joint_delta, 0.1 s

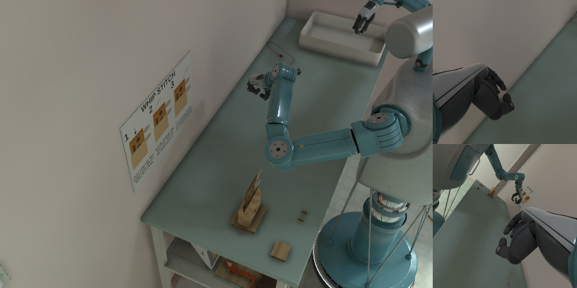R joints 39 77 -13 87 128 -92 -70, 416 -407 266, 5 26 -96, 17 95 26, 4, tips 18 34 106, 19 61 108, 6 43 74. L joints 70 36 -52 111 41 -88 54, 560 139 221, 7 -9 -99, -99 8 -8, 4, tips 18 -33 106, 18 -61 108, 6 -43 74. Torso joints 282. Base. Camera -109 1276 1339, 42 -55 -72, -80 -60 0

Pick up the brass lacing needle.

R501500500503499501503501t500499500i500500500m500500500 L499503501501501502500501t500500500i500500499m500500500 B505455476
